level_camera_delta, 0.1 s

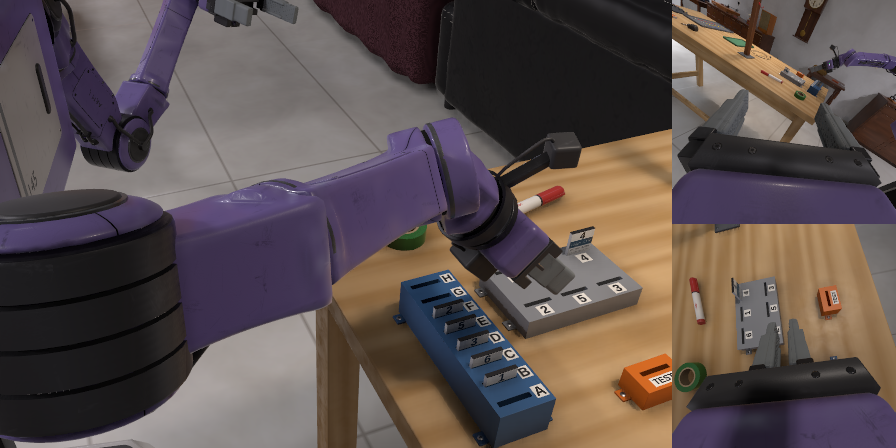R 217 439 533, 66 71 26, 37 0 -93, 16. L -108 381 1118, 73 7 -68, -65 -22 -73, 94. Camera 547, 0 58 81, 100 -1 0

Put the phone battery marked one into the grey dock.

R460505438500500501500 L500500500500500500500
